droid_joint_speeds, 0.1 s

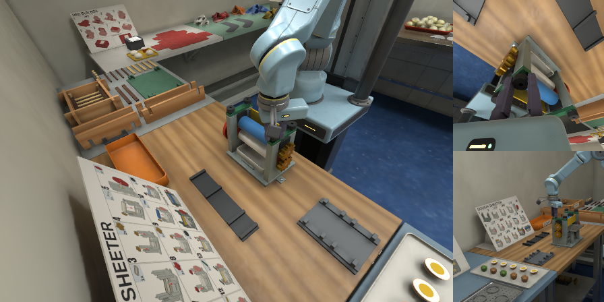R joints -43 28 -27 106 2 58 115, 500 193 198, 0 1 -100, 83 -55 -1, 23. Torso joints 539. Base. Camera 815 449 539, -41 -58 -70, -78 62 -6

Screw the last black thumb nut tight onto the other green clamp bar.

[-0.47, 0.08, -0.65, 0.11, 0.37, 0.05, 1.84, 1.00, 0.000, 0.000, 0.000, 0.00]
